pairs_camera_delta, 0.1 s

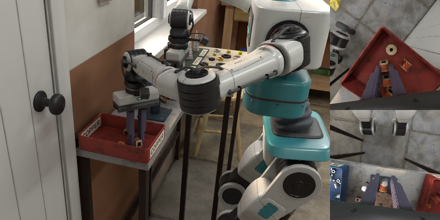R 38 -60 1299, -4 90 44, -30 42 -86, 30. L -89 94 1146, -4 90 44, -88 18 -43, 21. Base. Camera 619, 4 -90 -44

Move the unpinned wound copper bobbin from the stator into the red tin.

R: position x=-1 y=-1 z=+0 grip=-30 | L: grip=+11 | base forward=+0 left=+0 turn_left=+0.0
